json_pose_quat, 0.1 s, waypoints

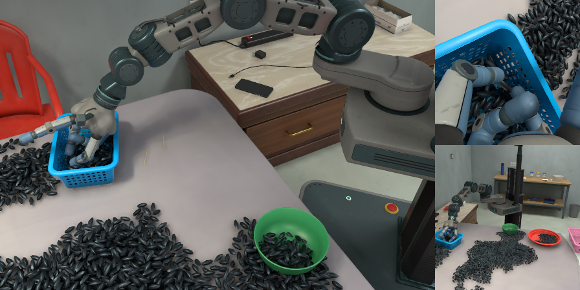R 777 371 755, 44 46 -77, 73 -69 0, 21, tips 0 -20 156, 124 0 138, 0 21 157, 24 0 99. Camera 207 971 1488, 23 -69 -68, -95 -32 0
{"arm": {"position": [0.777, 0.371, 0.755], "rotation": [0.133, -0.865, -0.373, -0.309], "gripper": 0.021, "thumb": [0.000, -0.020, 0.156], "index": [0.124, 0.000, 0.138], "middle": [0.000, 0.021, 0.157], "ring": [0.024, 0.000, 0.099]}}

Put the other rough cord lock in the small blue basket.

{"arm": {"position": [0.776, 0.371, 0.745], "rotation": [0.122, -0.872, -0.377, -0.287], "gripper": 0.007, "thumb": [0.000, -0.017, 0.155], "middle": [0.000, 0.015, 0.156]}}
